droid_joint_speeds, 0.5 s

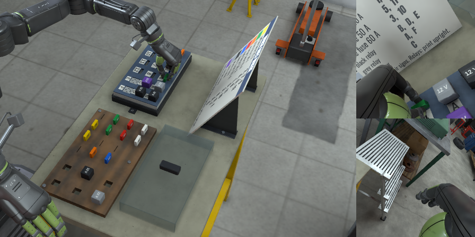R joints 114 36 -72 63 -104 94 -156, 598 -272 282, 0 0 -100, 100 0 0, 96, tips 15 -12 123, 21 106 124, 4 106 125, -13 107 122, -28 104 102. L joints 92 77 -81 89 79 -66 20, 519 479 46, -3 0 -100, -99 -11 3, 0, tips 16 -35 124, 17 -53 126, 6 -45 63, -11 -43 56, -22 -42 51. Torso joints 246. Camera 1019 -613 1138, -26 63 -73, 89 45 7

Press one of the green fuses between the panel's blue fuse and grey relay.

[0.00, 0.00, 0.00, 0.00, 0.00, 0.00, 0.00, 0.00, 0.000, 0.000, 0.000, 0.000, 0.000, 0.000, 0.000, 0.000, 0.000, 0.000, 0.000, 0.000, 0.000, 0.000, 0.000, 0.11, -0.07, 0.09, 0.11, -0.04, -0.23, 0.15, 0.71, -0.001, 0.046, 0.003, -0.005, -0.054, 0.002, 0.000, 0.002, 0.013, 0.000, 0.003, 0.012, -0.001, 0.003, 0.008, 0.000]
